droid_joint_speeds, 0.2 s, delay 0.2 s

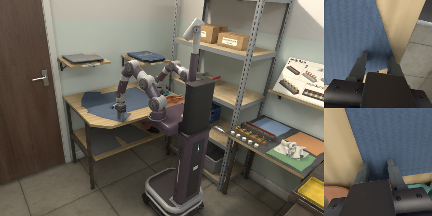R joints 1 45 20 73 0 41 -91, 538 -198 814, 0 0 -100, 100 1 0, 42. L joints 15 39 7 113 1 20 -106, 417 286 815, 1 0 -100, -100 0 -1, 47. Torso joints 648. Base. Camera -1097 1117 1744, 69 -58 -43, -62 -78 6

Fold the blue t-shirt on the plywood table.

[0.00, 0.00, 0.00, 0.00, 0.00, 0.00, 0.00, 0.59, 0.00, 0.00, 0.00, 0.00, 0.00, 0.00, 0.00, 0.53, -0.001, 0.000, 0.000, 0.00]
